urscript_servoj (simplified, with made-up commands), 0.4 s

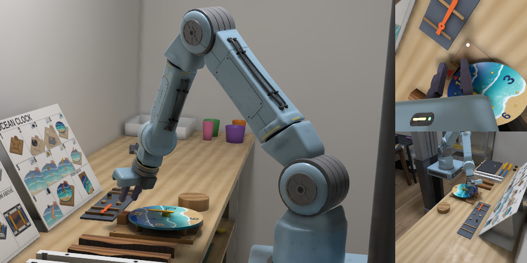R joints 26 38 -11 116 117 5 71, 510 -316 74, 37 -30 -88, -68 -74 -3, 27. Torso joints 507. Base. Camera 118 1311 534, 14 -98 -17, -99 -15 5
servoj([0.4584, 0.6687, -0.1853, 2.0188, 2.0464, 0.0841, 1.2450])
rq_move(159)
set_torso([0.507])
set_base([0.000, 0.000, 0.0000])

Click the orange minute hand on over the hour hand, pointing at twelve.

servoj([0.2037, 0.7881, -0.3951, 1.8738, 2.1914, -0.1116, 1.7041])
